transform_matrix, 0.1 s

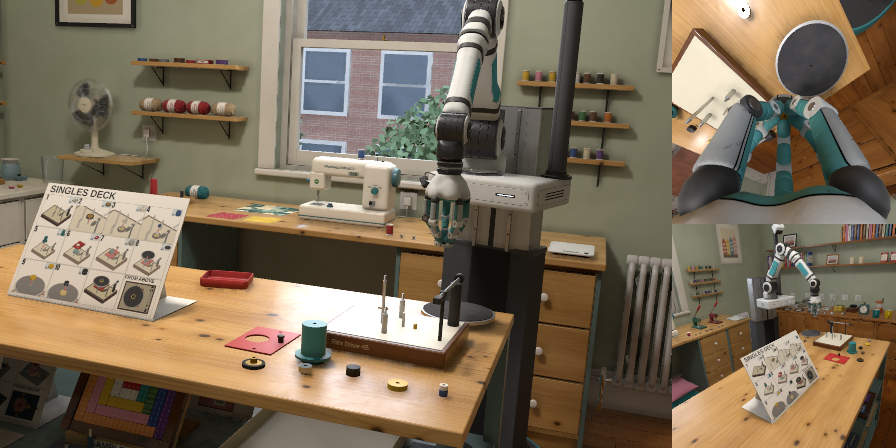R 503 133 212, 0 0 -100, -17 99 0, 10, tips 0 -13 146, 12 -4 146, 8 11 146, -8 11 146, -13 -4 146. Base. Camera 2075 937 538, -80 -57 -17, -59 81 5
matrix: -0.986 -0.169 0.001 0.503 -0.169 0.986 0.000 0.133 -0.001 0.000 -1.000 0.212; gripper: 0.010; thumb: 0.000 -0.013 0.146; index: 0.012 -0.004 0.146; middle: 0.008 0.011 0.146; ring: -0.008 0.011 0.146; little: -0.013 -0.004 0.146
base: 0.000 0.000 0.000

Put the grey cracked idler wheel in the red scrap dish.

matrix: -0.986 -0.169 0.001 0.506 -0.169 0.986 -0.001 0.116 -0.001 -0.001 -1.000 0.225; gripper: 0.000; thumb: 0.001 -0.006 0.142; index: 0.007 -0.003 0.143; middle: 0.003 0.003 0.141; ring: -0.004 0.006 0.142; little: -0.008 -0.002 0.143
